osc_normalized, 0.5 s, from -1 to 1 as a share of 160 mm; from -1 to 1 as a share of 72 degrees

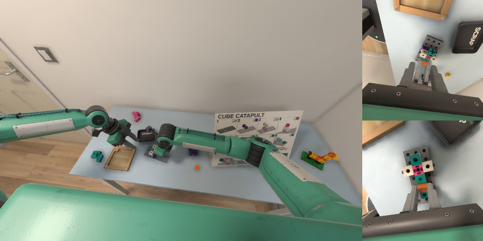R 439 158 835, 7 27 -96, 96 -28 -1, 19. L 425 269 929, 1 -45 -89, 100 0 1, 32. Base. Head 6 50. Camera 131 11 1486, 64 7 -77, 11 -99 0

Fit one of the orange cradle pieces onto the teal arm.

[0.001, 0.004, -0.022, 0.000, 0.000, 0.000, 0.76, 0.000, 0.000, 0.000, 0.000, 0.000, 0.000, 0.41, 0.000, 0.000, 0.000, 0.000, 0.000]
